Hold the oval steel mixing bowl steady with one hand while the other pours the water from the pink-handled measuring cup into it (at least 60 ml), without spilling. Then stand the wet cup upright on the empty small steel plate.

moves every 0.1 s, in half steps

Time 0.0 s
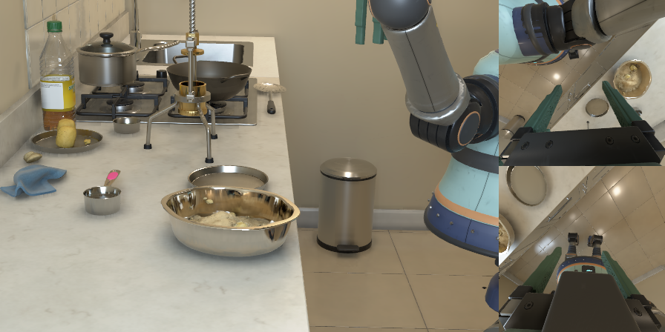C518 R563570665499600500571501570080e630527681 L562560604499600500429500430080e551535542

R500500500500500500476
R498502498 L496502500500498500500
R498504496498500502500 L492506500502494498500
R494508490496500504500 L482510502502486498500
R490514484492500506500 L472514502504478498500
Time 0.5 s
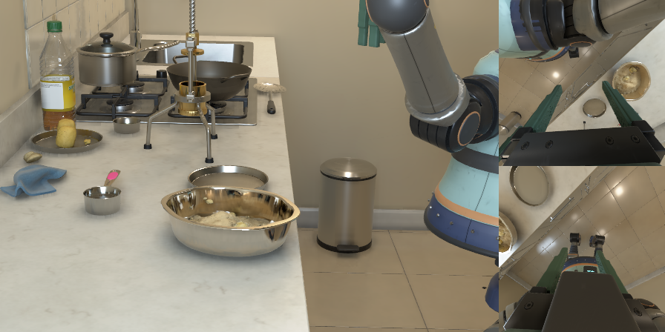C518 R562571664497600498571504570056e631527681 L559561604500600501434501425080e550536541

R486520480490500508500 L462522504506472496500
R482524474488498510500 L450530503508464494500
R478530470486498510500 L442534503508456492500
R476532466484500512500 L436536505508450492500
R476532464482500514500 L432538507510448492500
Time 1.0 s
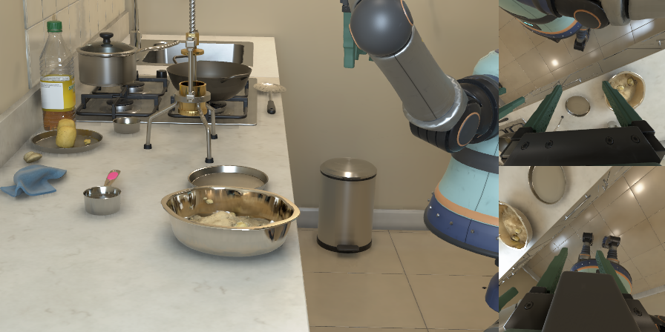C518 R556579656487598485570520569056e631528685 L543570606505599510469511406080e545544537

R476534464482498514500e502506518 L430538507510448492500
R476534464482498514500e500506516 L430538505510448492500
R476532464482500514500 L430538505510448492500
R476532466482500514500 L430538505510448492500
R476532466482498514500 L428538507510448492500
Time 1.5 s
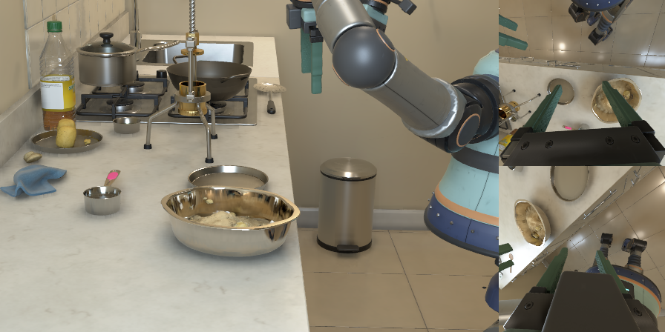C518 R550588646475591468565540565056e630530691 L524581607505597523519521404080e538555532

R476532464484498514500 L428538507508448492500
R476532462484500514500 L428538505508448492500
R476532464482500514500 L428538505510448492500
R476532464482498514500 L428538505510448492500e492526494
R476532466484498514500e482520512 L428538505510448494500
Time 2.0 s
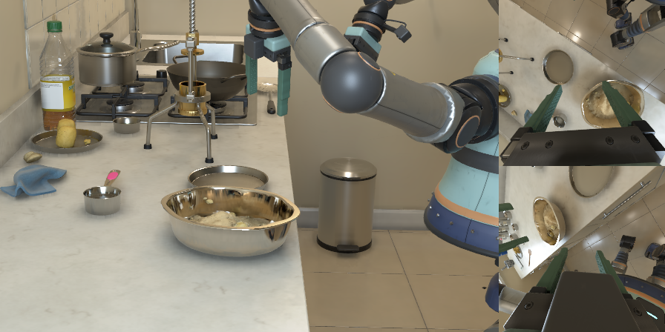C518 R543596636464581454557558558056e626536696 L504591608499594533564526428080e535564531

R476532464484498514500e480522510 L428538505508448494500
R476532464482500512500e478528512 L428538505510448492500
R478532466482498512500e476532514 L426538505510448492500
R476530466482498514500 L424538505510448492500
R476528466484500514500 L428538503508450492500
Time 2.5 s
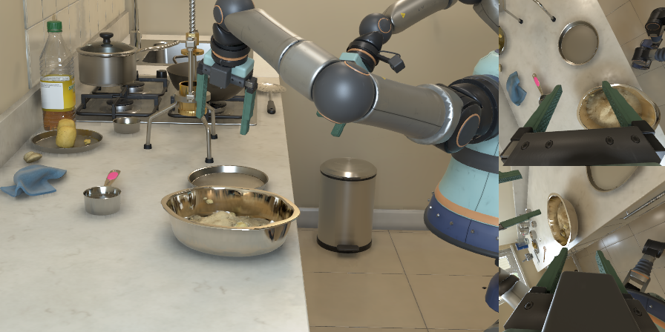C518 R536605626455567441549573547056e620544699 L483602609489592538592524469080e532567531

R478530464484500514500 L428538503508448492500
R478530462482498514500 L426538501510446492500
R478530466482498514500 L426538501510448492500
R478530466482500514500 L426538501510448492500
R478530464484500514500 L426536501510448492500
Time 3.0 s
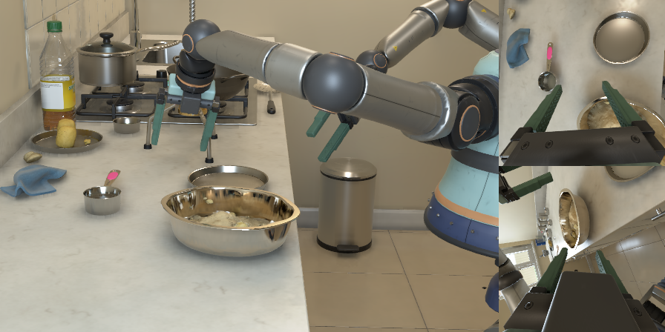C518 R530613616448551431538586534056e611558702 L463613610477590538597517519080e529565536

R478528464484498514500 L426538499510448492500
R478528464482498514500 L424538499510446492500
R478528466482498514500 L424538499510446492500
R480526468484500512500 L430536499508450492500
R482524468484500512500 L436534497508454492500
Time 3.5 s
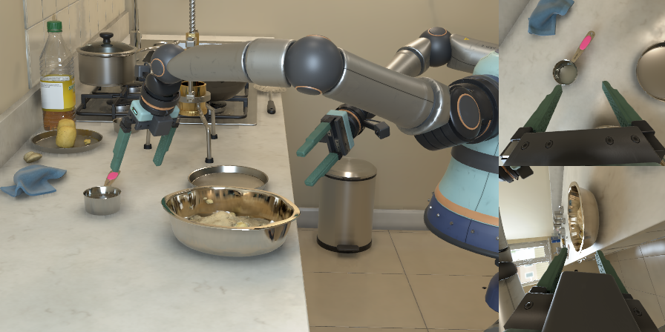C518 R524621607444532424526594521056e604579702 L443623610467589532577506564080e522561548

R484520474486498510500 L446528499508462494500
R486516480490498508500 L456522499506468496500
R490512484494500506500 L468516500504476498500
R494506490496500504500 L480510498502484498500
R498504496496500502500 L488506498
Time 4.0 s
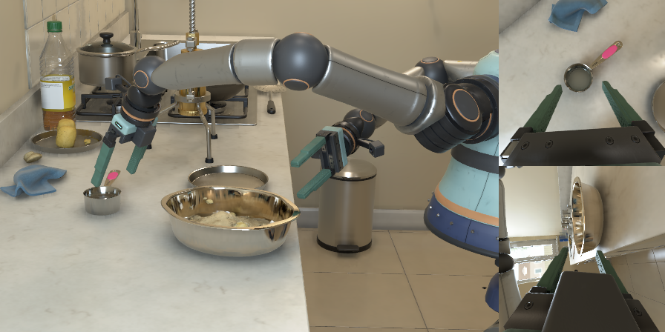C518 R521625603443523421520597514056e602596701 L434628610463589528560500580080e518561558

L496502500500498500500
hold
hold
R500500500 L500500500
R496502496 L496504500
R494504492 L492510500
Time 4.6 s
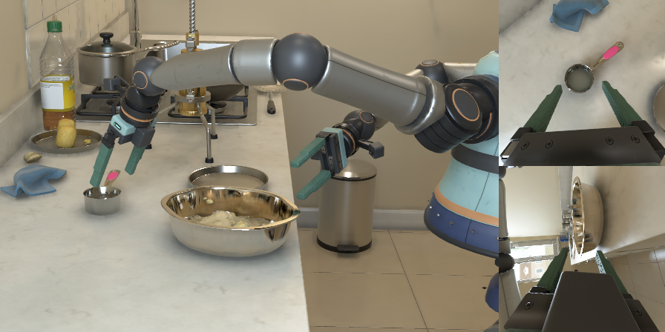C518 R521625603443523421520597513056e602598700 L433628610463588528560500580080e517562559

R488506486 L486518502502500500500
R484508480 L482526502
R482508476 L482530504
R482508474 L484532506
R482508476502500502500 L486530508500500502500
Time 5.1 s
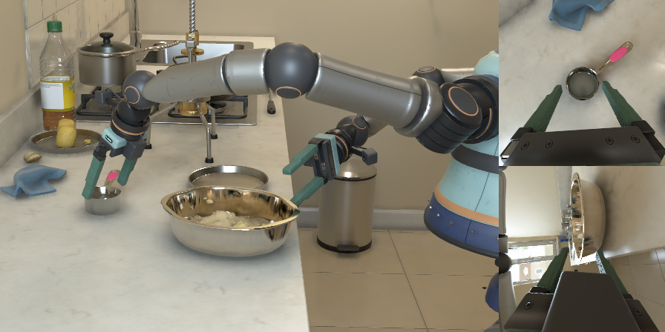C518 R516627597443523421520597513056e599601694 L429635611463588528560499580080e514566563

R484508478 L486528508
R486506480 L488524508
R486504482 L490522506
R490502488 L494516506
R496502492 L496510502
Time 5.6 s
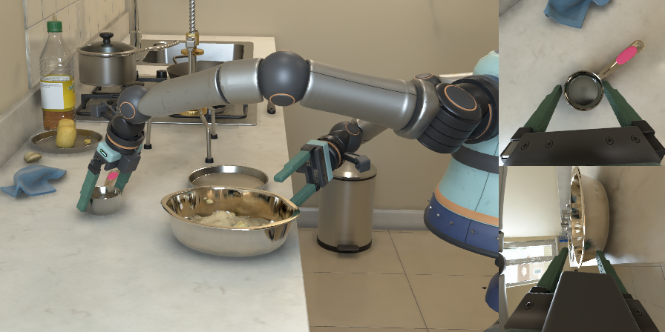C518 R513629592443523421520597514056e597603688 L426642613462588529560500580080e512570567

hold
hold
R500500500500500500460 L500500500500500500460
R500500500500500500460 L500500500500500500460
R498500500500500500460 L500500500500500500460
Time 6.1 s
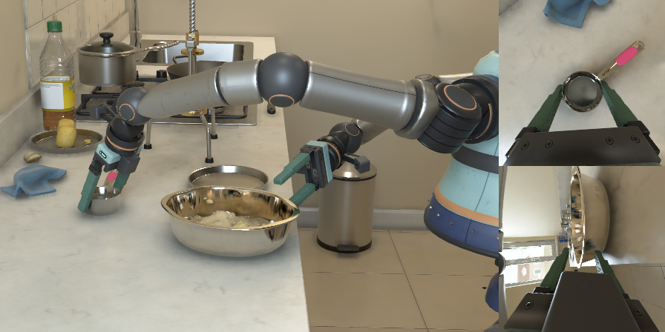C518 R512629592443523421520597514046e597603687 L426642613462588529560500580070e512571567

R500500500500500500460 L500500500500500500460
R500500500500500500463 L500500500500500500490
L500500500500500500490
L500500500500500500490
hold
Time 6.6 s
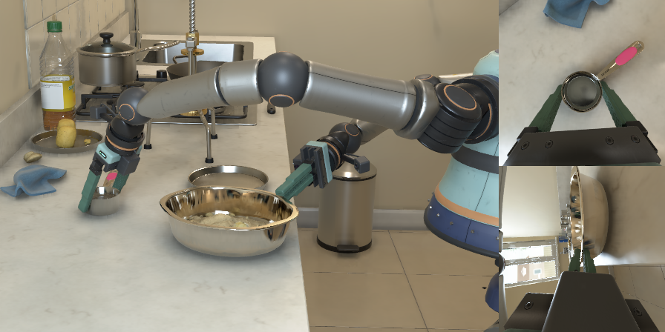C518 R512629592443523421520597514005e597603687 L426642613462588529560500580070e512571567

hold
hold
hold
hold
hold
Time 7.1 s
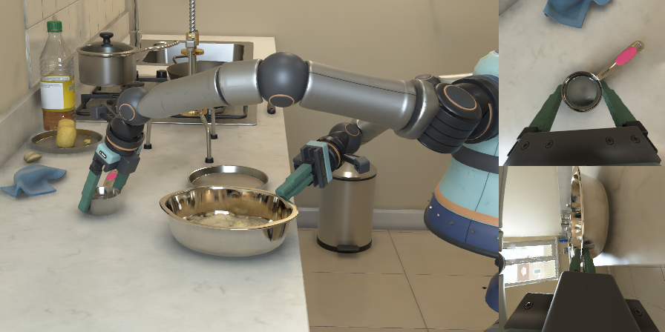C518 R512629592443523421519597514004e597603687 L426642613462588529560500580070e512571567

hold
hold
hold
hold
hold
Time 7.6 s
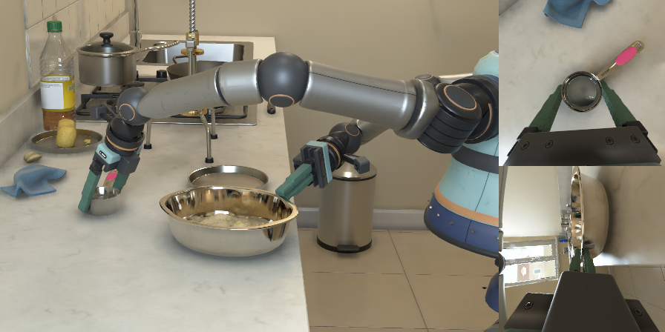C518 R512629592443523421519597514004e597603687 L426642613462588529560500580070e512571567

hold
hold
hold
hold
hold
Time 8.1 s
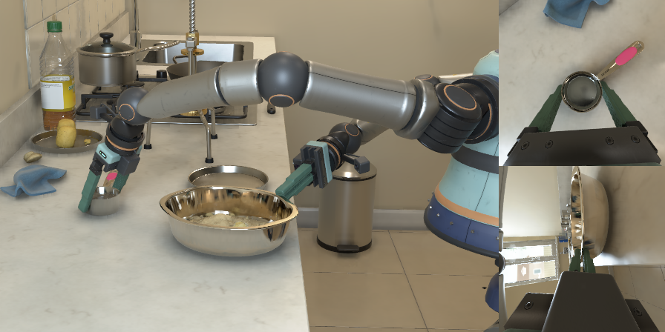C518 R512629592443523421519597514004e597603687 L426642613462588529560500580070e512571567

hold
hold
hold
hold
hold
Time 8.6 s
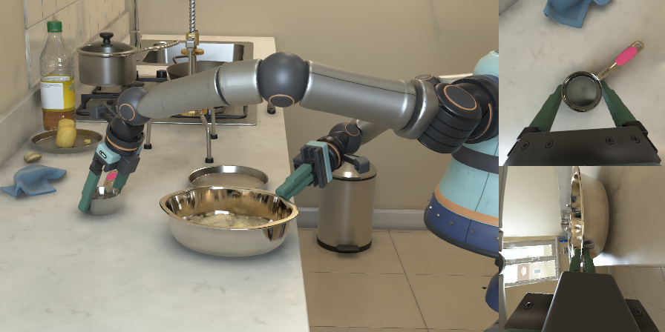C518 R512629592443523421519597514004e597603687 L426642613462588529560500580070e512571567

hold
hold
hold
hold
hold
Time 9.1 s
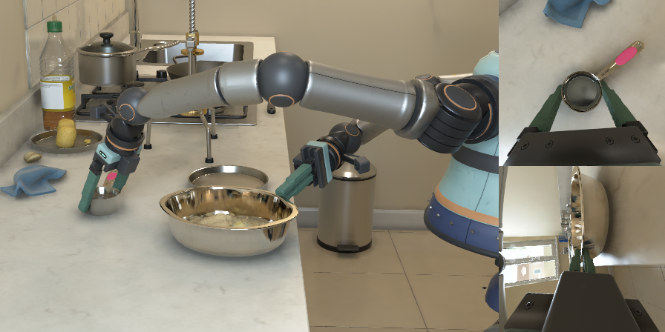C518 R512629592443523421519597514004e597603687 L426642613462588529560500580070e512571567

hold
hold
hold
hold
hold
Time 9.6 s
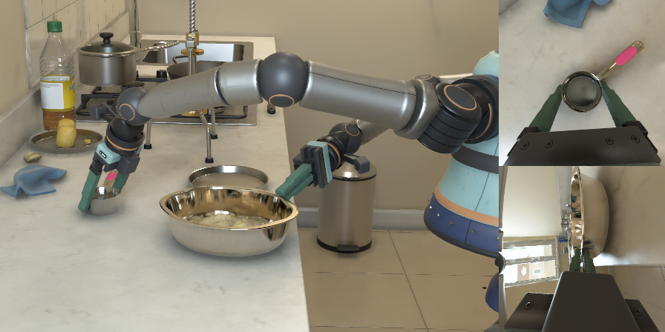C518 R512629592443523421519597514004e597603687 L426642613462588529560500580070e512571567

hold
hold
hold
hold
hold
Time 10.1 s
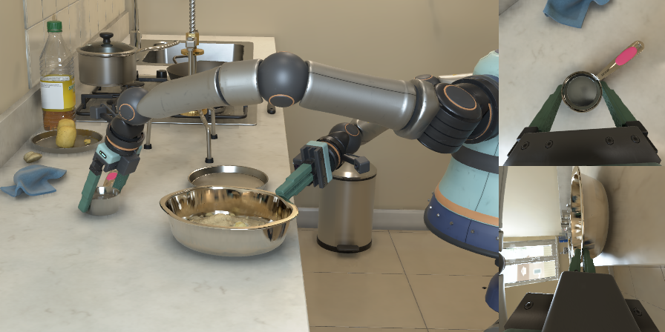C518 R512629592443523421519597514004e597603687 L426642613462588529560500580070e512571567

hold
hold
hold
hold
hold
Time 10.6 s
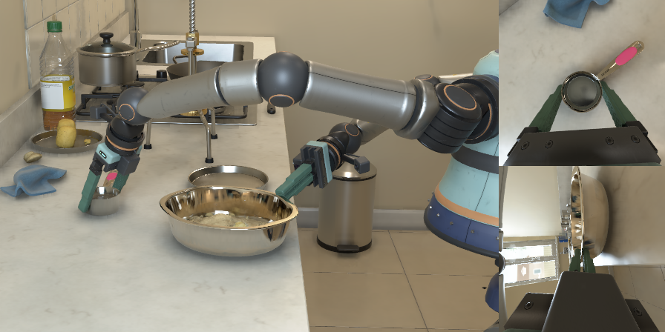C518 R512629592443523421519597514004e597603687 L426642613462588529560500580070e512571567

hold
hold
hold
hold
hold
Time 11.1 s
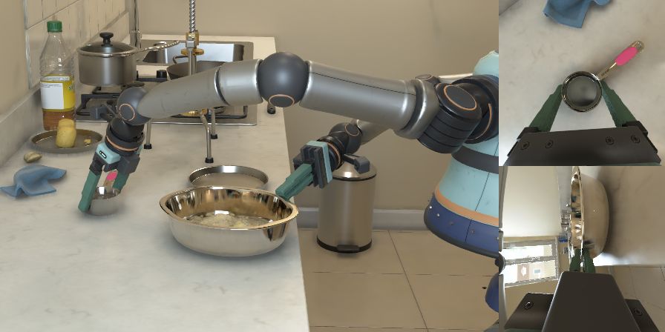C518 R512629592443523421519597514004e597603687 L426642613462588529560500580070e512571567

hold
hold
hold
hold
hold
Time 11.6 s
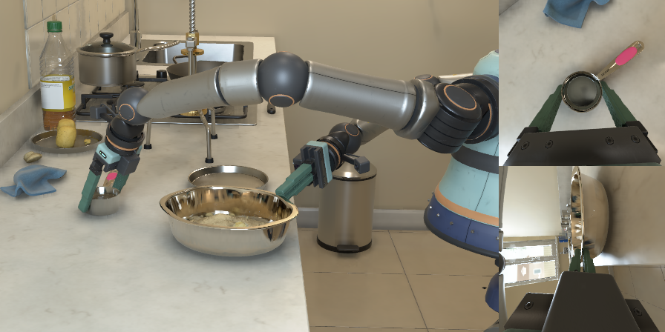C518 R512629592443523421519597514004e597603687 L426642613462588529560500580070e512571567

hold
hold
hold
hold
L500494500
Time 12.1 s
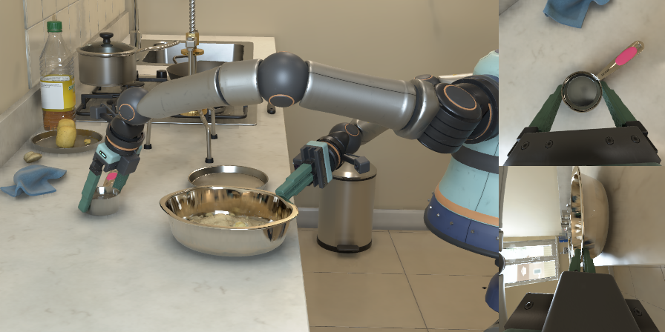C518 R512629592443523421519597514004e597603687 L426642613462588529560500580070e512571567

L500488500
L500484500
L500486500
L500490500
hold
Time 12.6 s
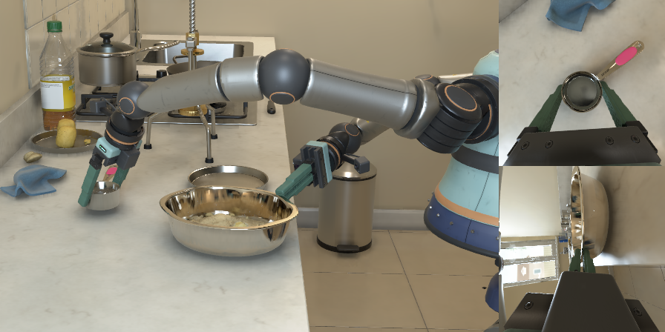C518 R512629592443523421519597514004e597603687 L426639613462588529560500580070e512569567

hold
hold
hold
hold
hold
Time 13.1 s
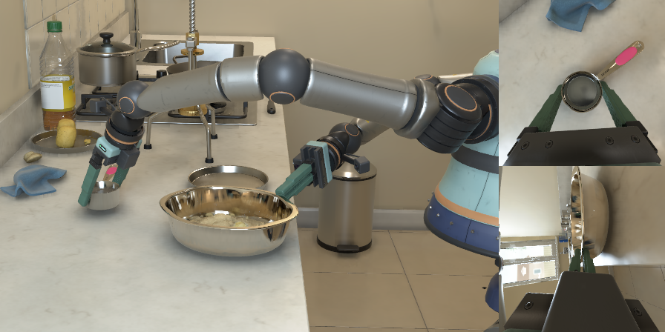C518 R512629592443523421519597514004e597603687 L426639613462588529560500580070e512569567

hold
hold
hold
hold
hold
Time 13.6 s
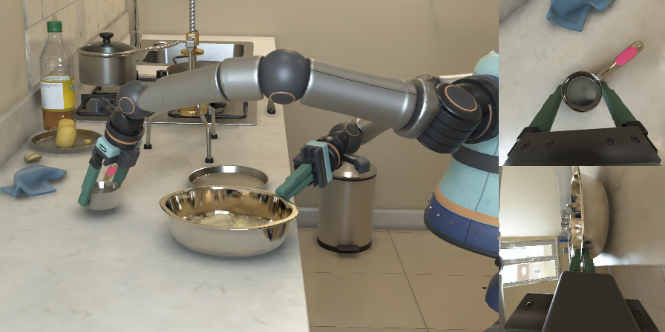C518 R512629592443523421519597514004e597603687 L426639613462588529560500580070e512569567

hold
hold
hold
hold
hold
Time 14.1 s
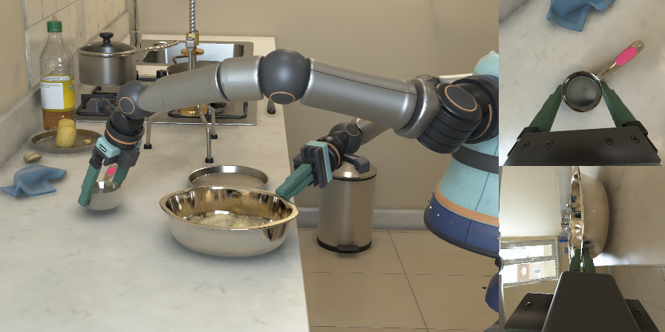C518 R512629592443523421519597514004e597603687 L426639613462588529560500580070e512569567

hold
hold
hold
hold
hold
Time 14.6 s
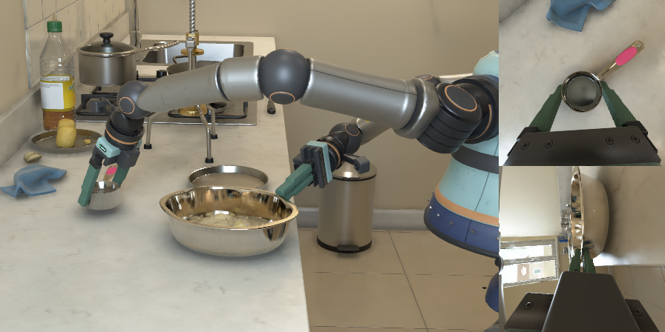C518 R512629592443523421519597514004e597603687 L426639613462588529560500580070e512569567

hold
hold
hold
hold
hold
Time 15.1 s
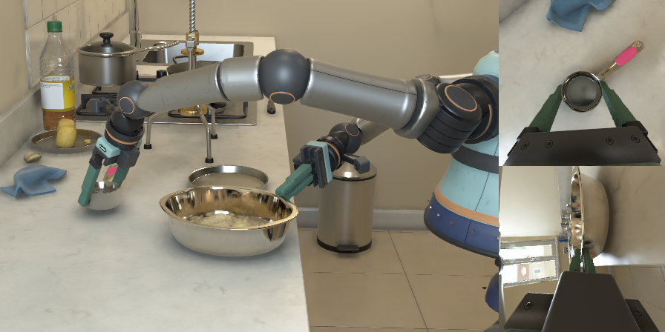C518 R512629592443523421519597514004e597603687 L426639613462588529560500580070e512569567

hold
hold
hold
hold
hold
